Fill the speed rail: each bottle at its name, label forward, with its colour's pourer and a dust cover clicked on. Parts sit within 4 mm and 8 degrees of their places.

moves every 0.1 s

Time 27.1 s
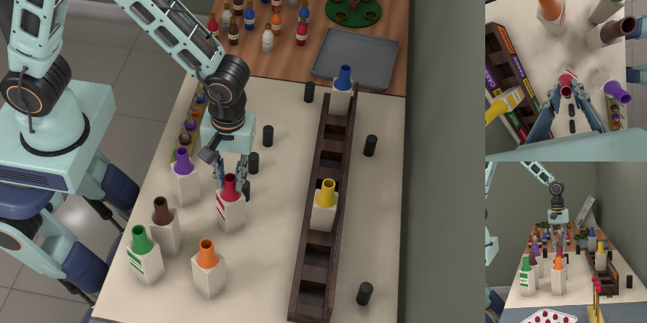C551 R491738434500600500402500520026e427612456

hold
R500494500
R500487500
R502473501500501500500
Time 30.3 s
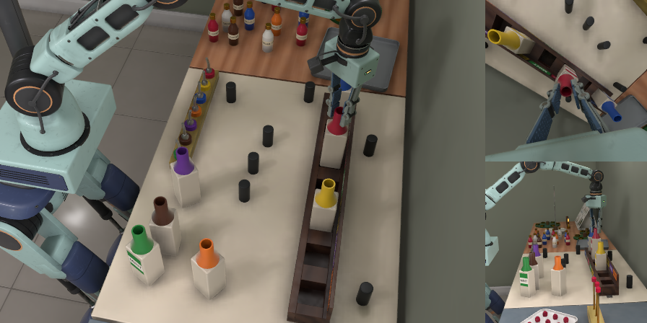C551 R551729472500600500437500578025e466640469

R500516500
R500515500
R500514500
R499510500
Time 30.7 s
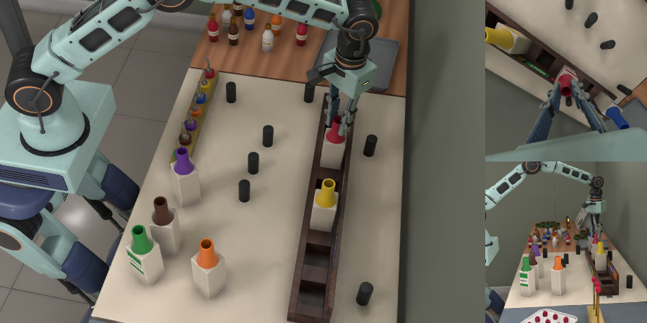C551 R552736472500600500437500578025e467642469

R500505500
hold
hold
R500501500500500500522
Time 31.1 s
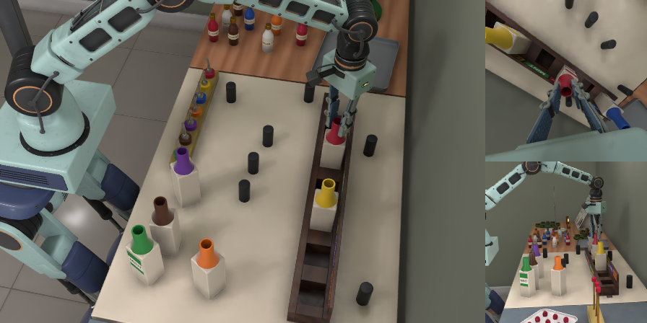C551 R552736472500600500437500578026e467642470

R500500500
hold
hold
hold
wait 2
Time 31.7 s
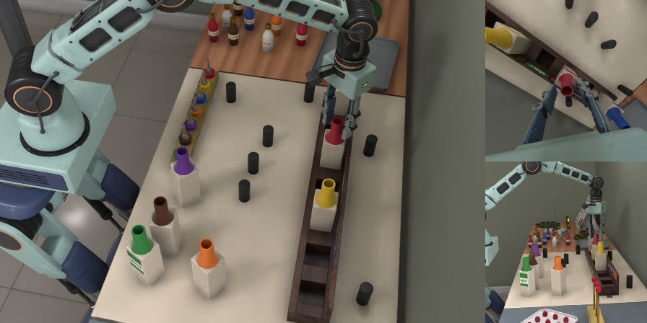C551 R552736472500600500437500578048e467642470

R500494500
R499488500
R497481499
R493478498
